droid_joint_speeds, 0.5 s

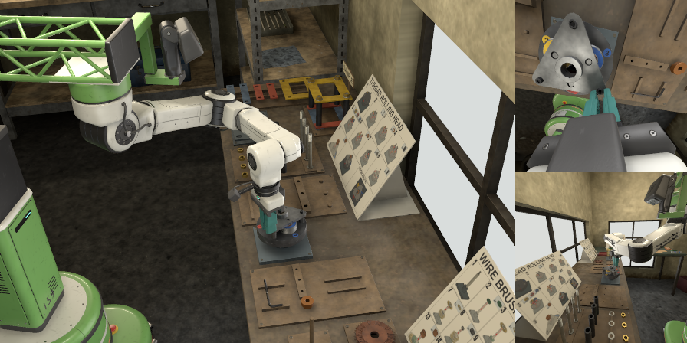R joints -63 73 91 115 -74 -96 -90, 709 26 921, 1 0 -100, 63 -78 1, 13. Torso joints 428. Base. Camera 944 -1155 1962, -17 80 -58, 98 18 -5

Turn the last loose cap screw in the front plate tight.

[-0.07, 0.01, -0.02, -0.07, 0.00, 0.01, 0.14, 0.86, 0.000, 0.000, 0.000, 0.000]
